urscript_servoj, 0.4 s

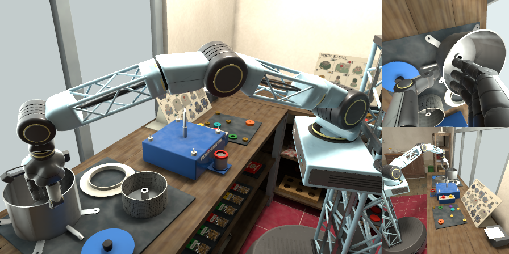R joints -35 65 -12 43 -3 67 70, 906 434 168, 21 -15 -97, 76 -59 26, 26, tips 0 -26 175, 30 23 178, 0 23 178, -30 23 178. Torso joints 475. Base. Camera 376 1023 755, 17 -87 -46, -98 -20 1
servoj([-0.6141, 1.1283, -0.2034, 0.7531, -0.0588, 1.1671, 1.2136])
rq_move(211)
set_thumb([0.000, -0.026, 0.175])
set_index([0.030, 0.023, 0.178])
set_middle([0.000, 0.023, 0.178])
set_ring([-0.030, 0.023, 0.178])
set_torso([0.475])
set_base([0.000, 0.000, 0.0000])

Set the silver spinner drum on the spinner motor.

servoj([-0.6166, 1.1719, -0.2040, 0.7806, -0.0572, 1.0953, 1.2278])
rq_move(217)
set_thumb([0.000, -0.024, 0.176])
set_index([0.030, 0.022, 0.178])
set_middle([0.000, 0.022, 0.178])
set_ring([-0.030, 0.022, 0.178])
